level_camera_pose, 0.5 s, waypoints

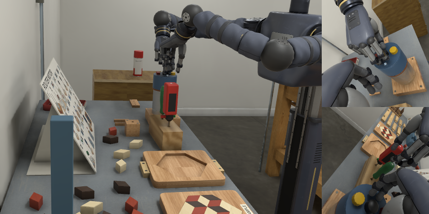R 41 288 1513, -2 100 -3, 17 -2 -98, 32, tips 15 23 124, 24 70 125, 6 70 125, -10 40 62, -22 40 57. L 67 251 1380, 0 100 0, 53 0 -85, 29, tips 15 -25 125, 24 -69 126, 6 -69 126, -10 -40 66, -21 -39 60. Base. Camera 509, 2 28 96, 100 -7 0
R510572628498600497517498402032t500500500i500500500m500500500r500500500l500500500 L517563595500600500553500415029t500500500i500500500m500500500r500500500l500500500 B500500500

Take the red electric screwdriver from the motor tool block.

R510561628498600497517498402032r500500504l501500502 Ll501500500
